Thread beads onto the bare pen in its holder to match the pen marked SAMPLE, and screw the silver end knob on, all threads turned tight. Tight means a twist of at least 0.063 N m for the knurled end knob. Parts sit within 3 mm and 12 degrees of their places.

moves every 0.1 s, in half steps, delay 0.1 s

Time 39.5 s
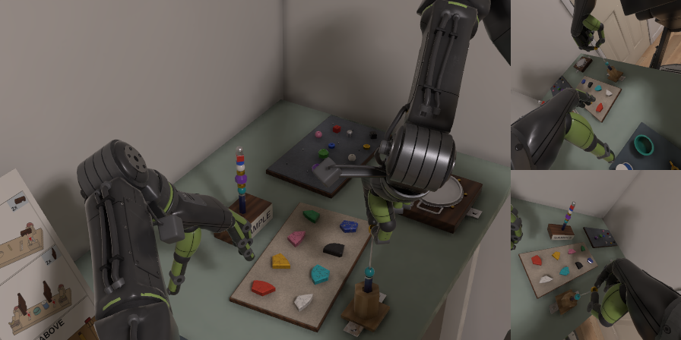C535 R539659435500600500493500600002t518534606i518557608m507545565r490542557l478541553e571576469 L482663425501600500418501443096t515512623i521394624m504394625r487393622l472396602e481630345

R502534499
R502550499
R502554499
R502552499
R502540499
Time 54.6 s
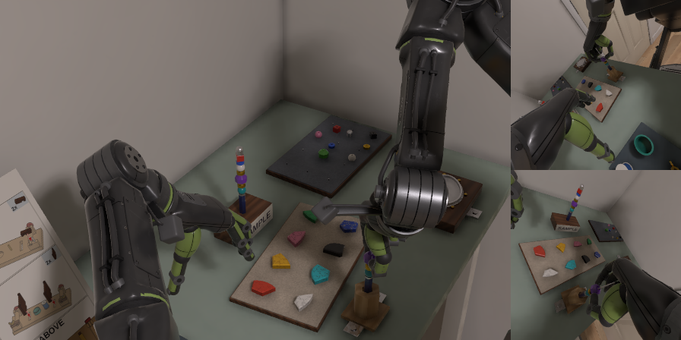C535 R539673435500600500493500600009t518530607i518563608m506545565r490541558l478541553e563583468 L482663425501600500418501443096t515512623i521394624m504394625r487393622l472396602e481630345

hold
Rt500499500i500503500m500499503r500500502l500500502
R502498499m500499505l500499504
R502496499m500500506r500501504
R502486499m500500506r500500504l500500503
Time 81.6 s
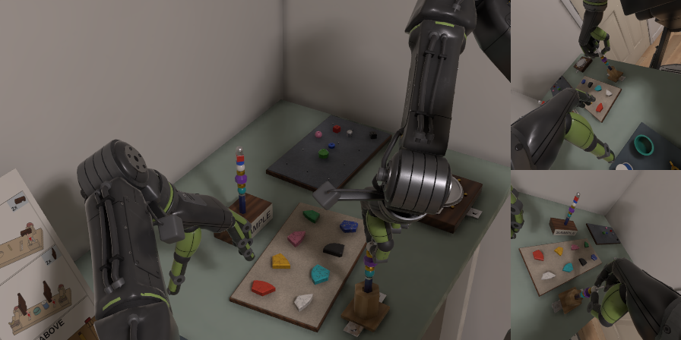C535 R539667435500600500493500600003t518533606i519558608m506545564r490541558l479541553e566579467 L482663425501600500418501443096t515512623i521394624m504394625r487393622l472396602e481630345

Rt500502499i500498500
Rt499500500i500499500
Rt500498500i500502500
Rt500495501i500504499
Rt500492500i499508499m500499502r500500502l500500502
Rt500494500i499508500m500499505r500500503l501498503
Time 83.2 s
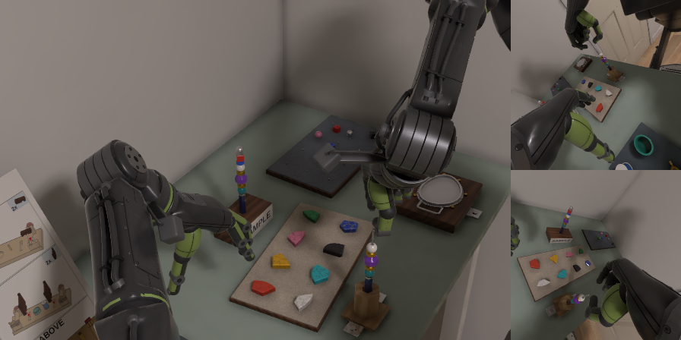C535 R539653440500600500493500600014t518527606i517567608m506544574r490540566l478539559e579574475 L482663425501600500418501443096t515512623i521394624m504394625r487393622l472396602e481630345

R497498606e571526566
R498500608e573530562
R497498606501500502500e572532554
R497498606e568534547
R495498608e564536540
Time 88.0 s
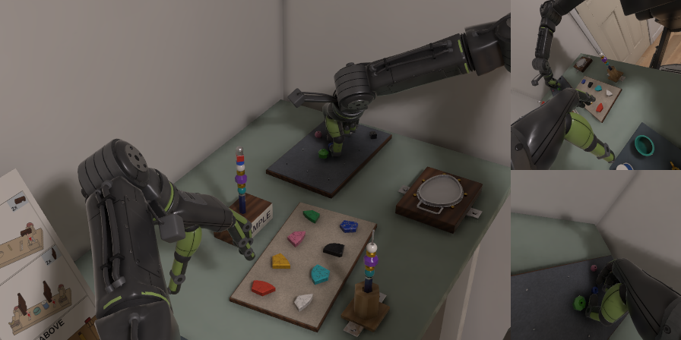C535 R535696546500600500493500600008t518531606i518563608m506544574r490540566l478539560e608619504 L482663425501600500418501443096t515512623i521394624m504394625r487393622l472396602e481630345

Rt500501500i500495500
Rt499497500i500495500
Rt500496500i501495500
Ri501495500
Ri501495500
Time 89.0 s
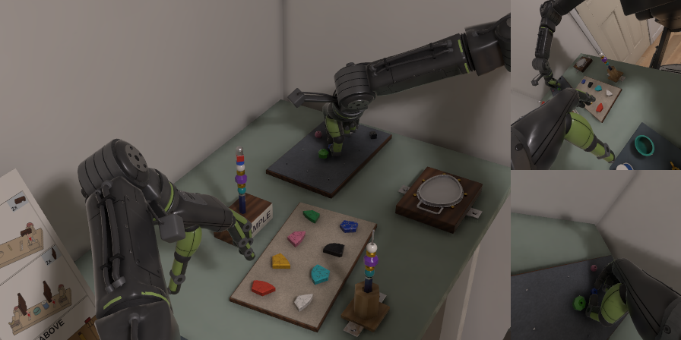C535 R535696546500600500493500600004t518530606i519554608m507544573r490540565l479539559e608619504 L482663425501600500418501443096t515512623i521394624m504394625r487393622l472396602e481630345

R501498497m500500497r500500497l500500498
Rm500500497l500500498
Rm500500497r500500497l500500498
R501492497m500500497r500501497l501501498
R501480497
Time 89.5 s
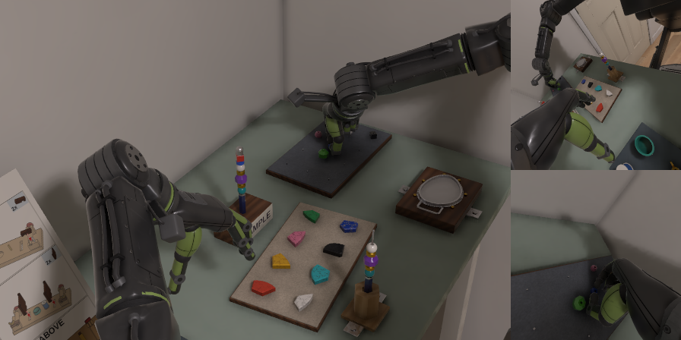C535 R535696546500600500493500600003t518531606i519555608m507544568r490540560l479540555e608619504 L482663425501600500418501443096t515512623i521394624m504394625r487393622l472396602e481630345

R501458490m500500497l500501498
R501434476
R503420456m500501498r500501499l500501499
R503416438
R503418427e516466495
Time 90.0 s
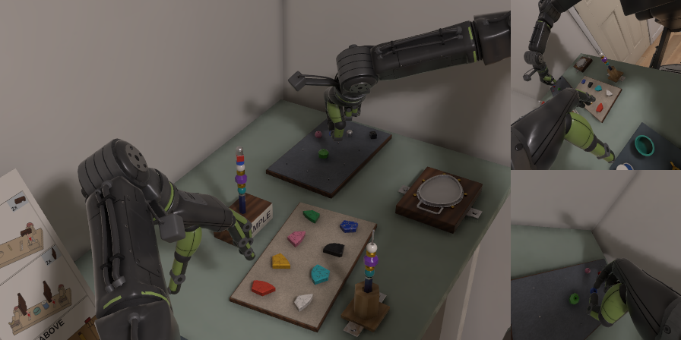C535 R535682540500600500493500600003t518531607i519555608m507544564r490541558l479541553e613614504 L482663425501600500418501443096t515512623i521394624m504394625r487393622l472396602e481630344

R504418421e510464494
R505420419e506468494
R505424419e498472494
R504432414e493470493
R503440405e485468491
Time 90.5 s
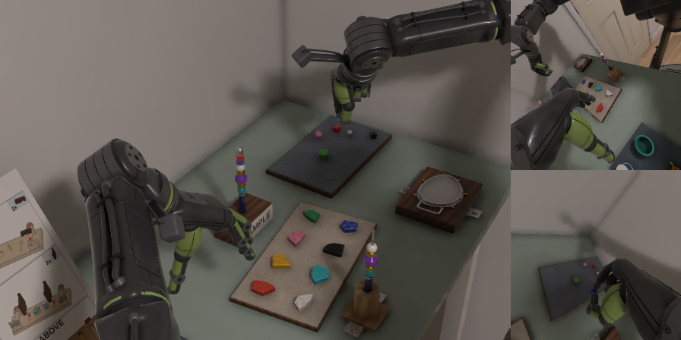C535 R536663521500600500493499600004t518531607i519555608m507545564r490541558l479541552e615607503 L482663425501600500418501443096t515512623i521394624m504394625r487393622l472396602e481630345

R504454398e477470491
R505470392e469470489
R505482390
R505492390
R504498388e444460476
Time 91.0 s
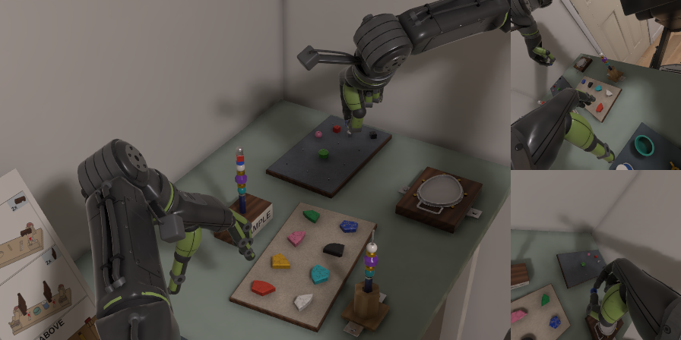C535 R537652495499600501493499600004t518531607i519555608m507545564r490541558l479541552e609599500 L482663425501600500418501443096t515512623i521394624m504394625r487393622l472396602e481630345

R504500388e439442463
R506498387499500498500e435432451
R506498387e432442446
R506500387e429444437
R504500388e429444427
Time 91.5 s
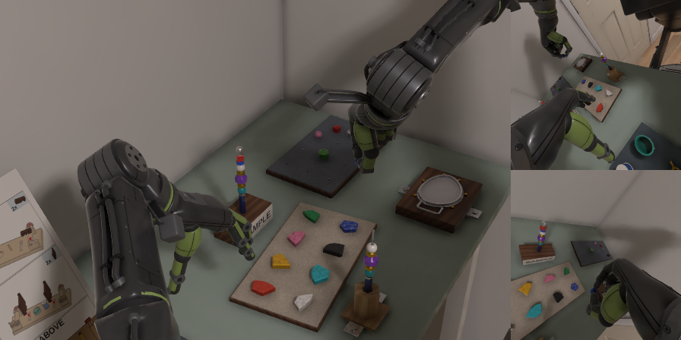C535 R538652462500600501493499600004t518531607i519555608m507545564r490541558l479541552e589582486 L482663425501600500418501443096t515512623i521394624m504394625r487393622l472396602e481630345

R505500392e431456425
R505504400e435474432
R504506421e449482442
R504506450e470484457
R503504472e488486470
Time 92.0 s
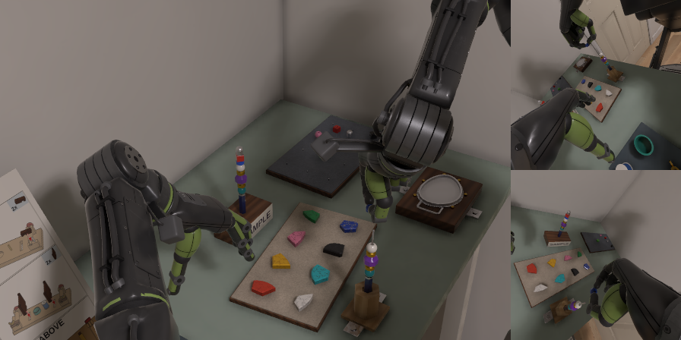C535 R538653439500600501493499600004t518531607i519555608m507545564r490541558l479541552e576574472 L482663425501600500418501443096t515512623i521394624m504394625r487393622l472396602e481630345

R503502486e497488481
R501498494e502490489
hold
hold
hold
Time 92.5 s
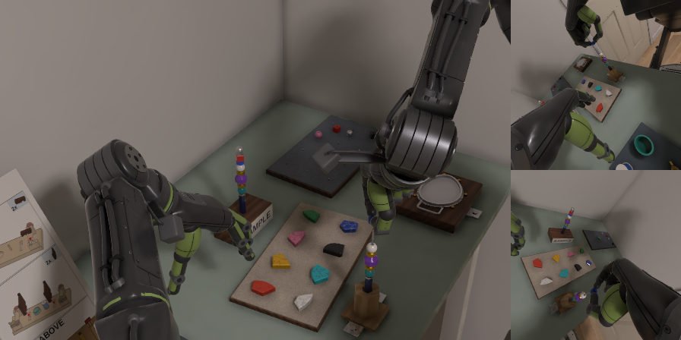C535 R538653435500600500493500600004t518531607i519555608m507545564r490541558l479541552e575571467 L482663425501600500418501443096t515512623i521394624m504394625r487393622l472396602e481630345

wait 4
R504500502
hold
hold
hold
R504504502
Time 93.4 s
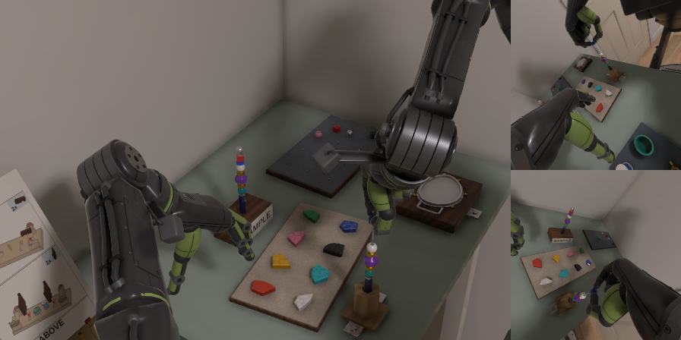C535 R538654435500600500493500600004t518531607i519555608m507545564r490541558l479541552e575571467 L482663425501600500418501443096t515512623i521394624m504394625r487393622l472396602e481630345

R505510504
R504512502
R503514501
R503512501
R503508501
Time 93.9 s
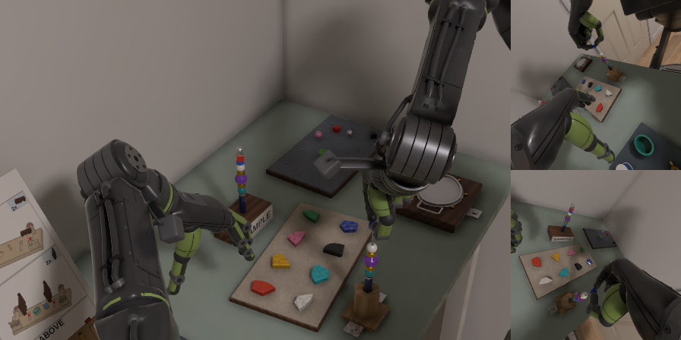C535 R539657436500600500493500600004t518531607i519555608m507545564r490541558l479541552e574572468 L482663425501600500418501443096t515512623i521394624m504394625r487393622l472396602e481630345

R502506499
R502506499
hold
hold
hold
R502502499
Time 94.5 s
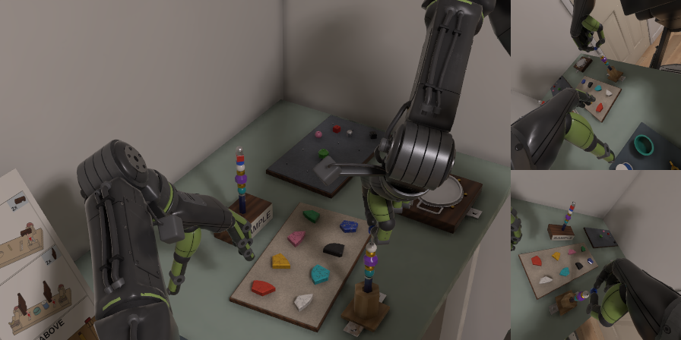C535 R539659436500600500493500600004t518531607i519555608m507545564r490541558l479541552e573573468 L482663425501600500418501443096t515512623i521394624m504394625r487393622l472396602e481630345

R502506499
R502514499
R503518498
R503516498
R502510499
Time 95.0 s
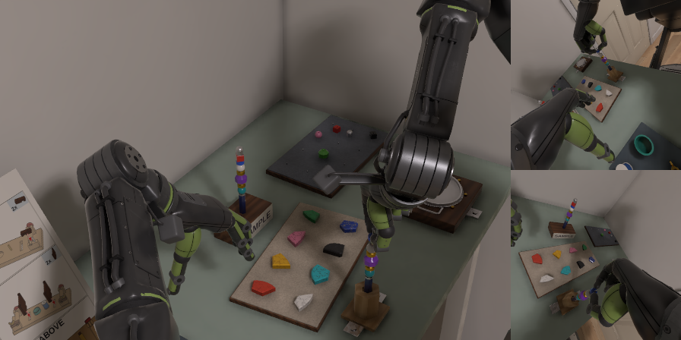C535 R539662436500600500493500600004t518531607i519555608m507545564r490541558l479541552e571574467 L482663425501600500418501443096t515512623i521394624m504394625r487393622l472396602e481630345

R502504499t499502498i500496498r499501499
hold
hold
Rt500501499i501498499
Rt501500500i501500500r501499500
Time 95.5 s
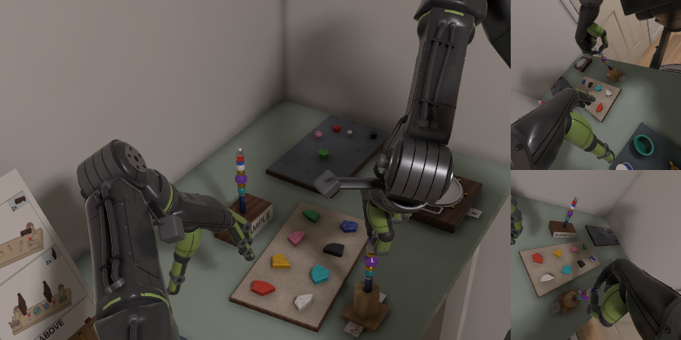C535 R539663435500600500493500600004t517531606i519555608m507545564r490542557l479542552e570575467 L482663425501600500418501443096t515512623i521394624m504394625r487393622l472396602e481630345

Rt500497500i500502500
Rt500495501i499504499
Rt499492501i498512499m500499503r500500502l500499502
Rt500497500i499510500m500499505r499500504l500498503
Rt500501499i499507500m500500506r499499503l500499502
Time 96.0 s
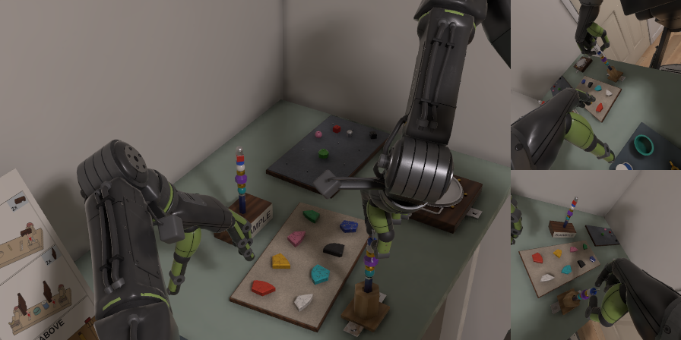C535 R539663435500600500493500600015t517524607i518565608m507544567r490541559l478541554e570575467 L482663425501600500418501443096t515512623i521394624m504394625r487393622l472396602e481630345

Rm500500506r500500502l500500502
R503492501m500500505r500500502l500500502
R503480501r500500502
R501464502500502500500r500500502l500500502
R502452506500506500500m500500501r500500502l500500502
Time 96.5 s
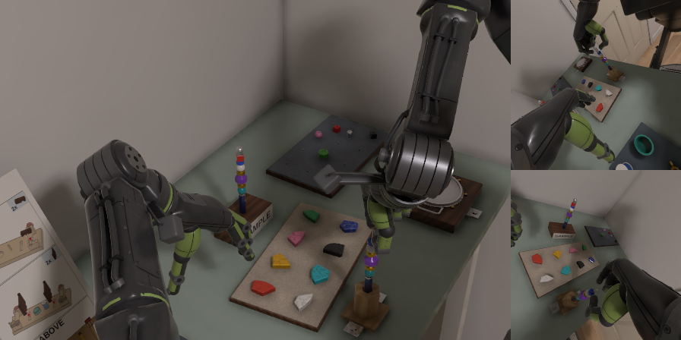C535 R539659436500600500493500600013t518527606i517567608m507544573r490541563l478540557e572573468 L482663425501600500418501443096t515512623i521394624m504394625r487393622l472396602e481630345

R502456525500510500500r500500502
R502470556500512500500r500500502
R501486583500514500500
R501494602500514500500r500499501l501499501
R501498606500514500500r500499501e559522555
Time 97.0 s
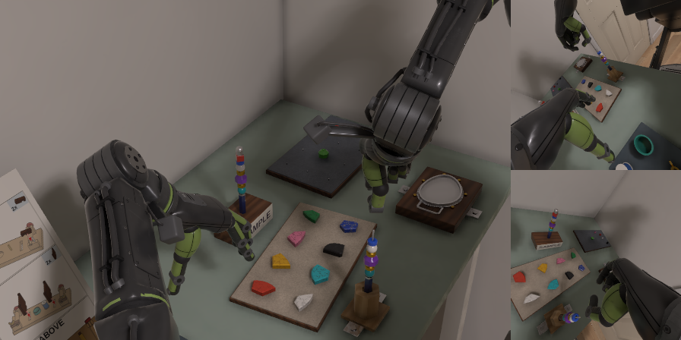C535 R539653450500600499504501600013t518527606i517567608m507544574r490541565l478540558e582573475 L482663425501600500418501443096t515512623i521394624m504394625r487393622l472396602e481630345

R501500606502514499500e556522547
R500498604503516501500e553526542
R500498607503516501500e548528538
R500498607501514502500e545528533
R499498605501514502500e539526527
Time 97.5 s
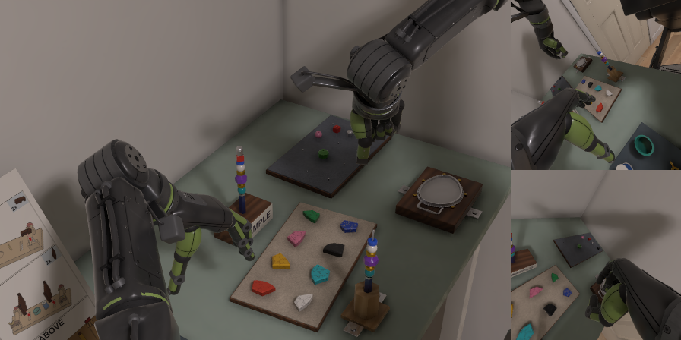C535 R539653482500600499519501598013t518527606i517567608m507544574r490540566l479539559e600582490 L482663425501600500418501443096t515512623i521394624m504394625r487393622l472396602e481630345

R499498605503514501500e531526523
R499498605503516501500e521524518
R499498605501516502500e516532521
R499500605501514502500e510540522
R499510605503514501500e500538519
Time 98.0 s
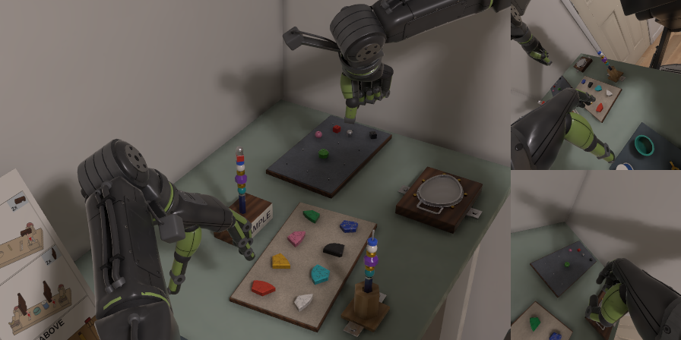C535 R539653509500600499531501595013t518527606i517567608m507544574r490540566l479539559e606588495 L482663425501600500418501443096t515512623i521394624m504394625r487393622l472396602e481630345

R499522603503514501500e491544520
R498534596503514501500e485546517
R499548591503516501500e479552516
R497558585501516502500e471554514
R497566580501514502500e467556512
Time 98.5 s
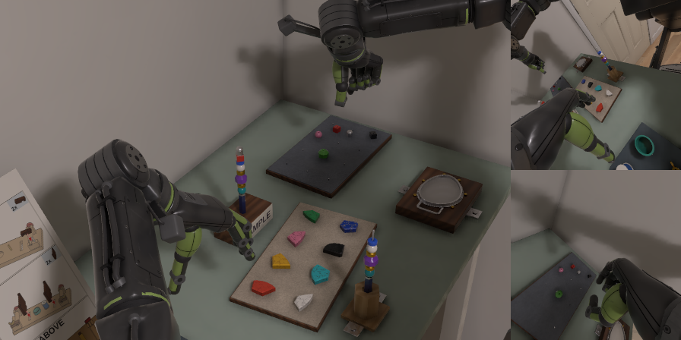C535 R540664539500600499546501589013t518527606i517567608m507544574r490540566l479539559e603603501 L482663425501600500418501443096t515512623i521394624m504394625r487393622l472396602e481630345

R496572576503514501500e461554506
R497574573503514501500
R495574567501514502500
R495572555501514502500
R496558538504514502500
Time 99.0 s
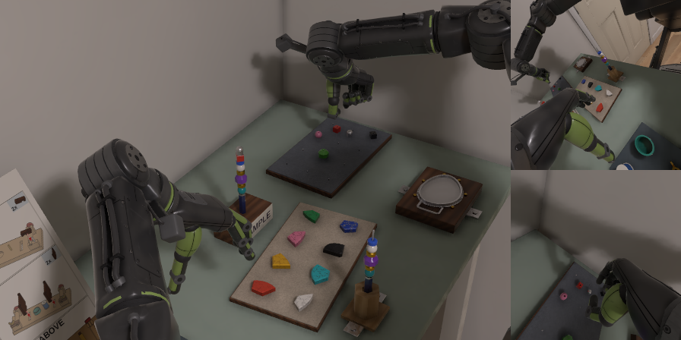C535 R540685558501600499557501582013t518527606i517567608m507544574r490540566l479539559e591617501 L482663425501600500418501443096t515512623i521394624m504394625r487393622l472396602e481630344

R496538519504514502500
R496520505501510502500
R496510498501506502500
hold
hold
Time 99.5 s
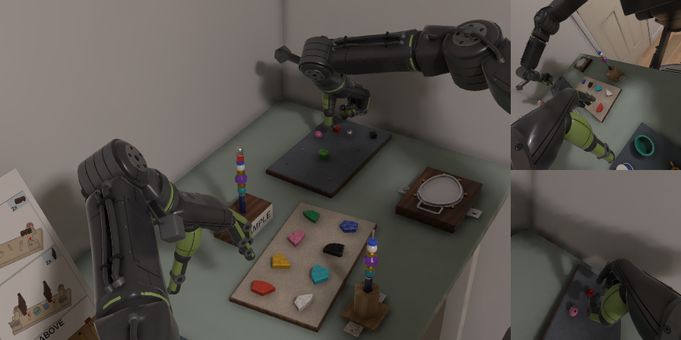C535 R540691561500600500564500577013t518527606i517567608m507544574r490540566l479539559e586623499 L482663425501600500418501443096t515512623i521394624m504394625r487393622l472396602e481630344

R501496497
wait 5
R500494496
hold
hold
hold
R501504494
R503512493
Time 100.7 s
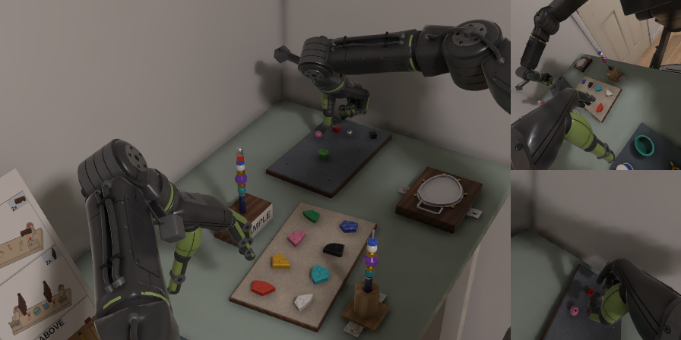C535 R539691561500600500564500577013t518527606i517567608m507544574r490540566l479539559e586623499 L482663425501600500418501443096t515512623i521394624m504394625r487393622l472396602e481630344

R504518495
R502518496
R501514497
R501508497
hold
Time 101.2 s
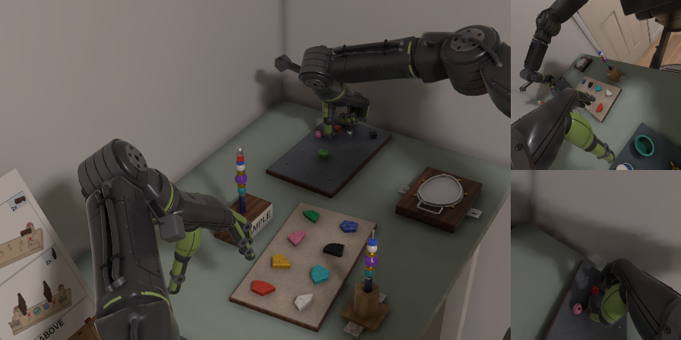C535 R539696561500600500564500577013t518527606i517567608m507544574r490540566l479539559e585625499 L482663425501600500418501443096t515512623i521394624m504394625r487393622l472396602e481630344

R502498496
hold
hold
R501498497t500505500i501495500
hold
hold
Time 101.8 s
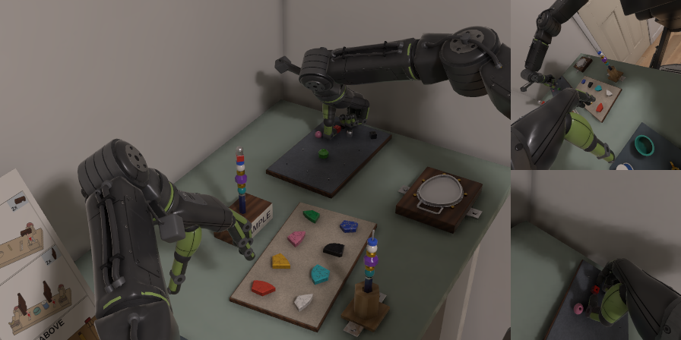C535 R539696561500600500564500577010t518529606i518565607m507544574r490540566l479539559e585625499 L482663425501600500418501443096t515512623i521394624m504394625r487393622l472396602e481630344

Ri500496500
Rt500501500i500496500
Rt500501500i500496501
Rt500503500i500496501
Ri501496500
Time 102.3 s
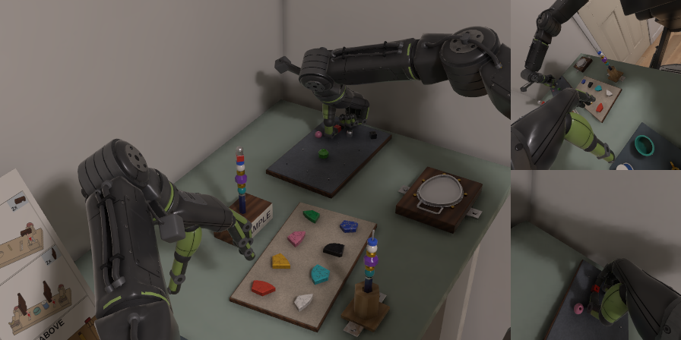C535 R539696561500600500564500577003t518533606i518559608m507544574r490540566l479539559e585625499 L482663425501600500418501443096t515512623i521394624m504394625r487393622l472396602e481630344

Rt500500499i500499500
Rt500502498i500498498m500500499r500501499l500500499
Rt500503498i500497498m500500497r500500497l500500497
Ri501496498l501500497
Rm500500497r500500497
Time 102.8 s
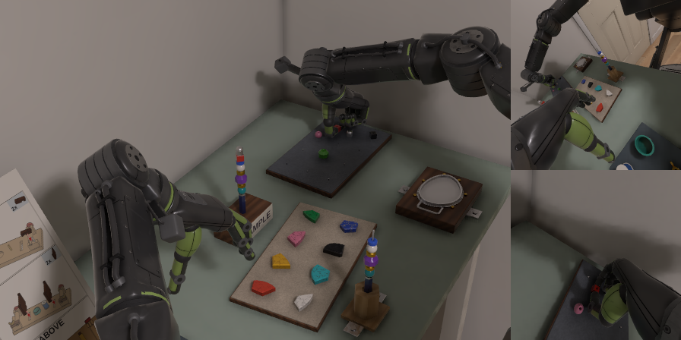C535 R539696561500600500564500577001t517534606i518558607m507544572r490540564l479539557e585625499 L482663425501600500418501443096t515512623i521394624m504394625r487393622l472396602e481630345

Rm500500497r500500497l501501498
Rt501503499m500500497l500500498
R501496497m500500497r500500497l500500498
R501484497m500500497l500500498
R501468494500498500500
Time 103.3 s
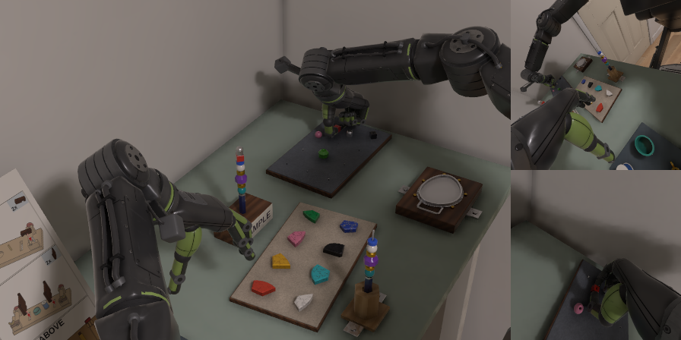C535 R539696561500600500564500577001t518534606i519557607m507544568r490540560l479539554e585625499 L482663425501600500418501443096t515512623i521394624m504394625r487393622l472396602e481630345

R503444482500492500500t500503499m500500497r500501498l500501499e519458507
R502426463500488500500e537446510
R502416444500486500500e544446510
R502414430500484500500m500501500r499501499l500501499
R504416424499484498500
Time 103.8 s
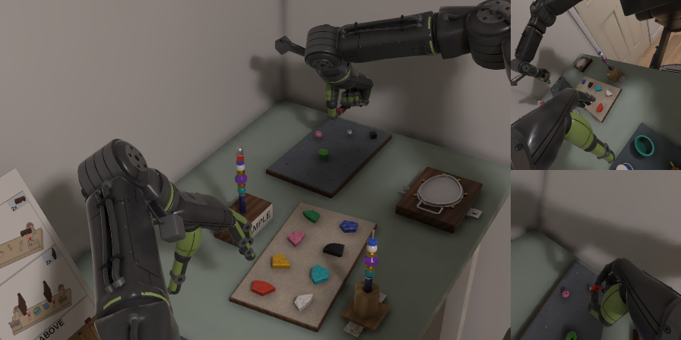C535 R539679552499600500556500583001t518534606i519557608m507544564r490541558l479540553e594614501 L482663425501600500418501443096t515512623i521394624m504394625r487393622l472396602e481630344

R502418421499484498500
R500420419499484498500
R500424415500484500500e523464495
R502436406500486500500e516466492
R502448399499486498500e509472492
